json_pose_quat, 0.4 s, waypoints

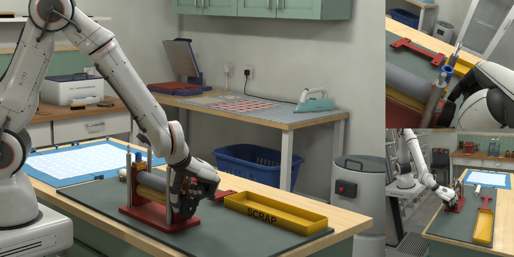R 532 -145 92, 8 27 -96, 100 -1 8, 31, tips 22 31 176, 22 103 178, 9 62 101, -14 57 90, -30 56 81. Base. Camera -561 -1324 660, 67 71 -21, 73 -68 1
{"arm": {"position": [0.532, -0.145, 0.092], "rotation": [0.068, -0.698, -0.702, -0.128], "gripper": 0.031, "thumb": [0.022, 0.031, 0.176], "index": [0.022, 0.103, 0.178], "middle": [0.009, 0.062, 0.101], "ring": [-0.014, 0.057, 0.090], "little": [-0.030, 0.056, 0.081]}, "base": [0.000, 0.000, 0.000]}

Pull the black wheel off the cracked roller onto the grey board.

{"arm": {"position": [0.532, -0.169, 0.093], "gripper": 0.015, "thumb": [0.024, 0.058, 0.170], "index": [0.025, 0.076, 0.172], "middle": [0.009, 0.062, 0.094], "ring": [-0.014, 0.058, 0.083], "little": [-0.030, 0.058, 0.076]}}
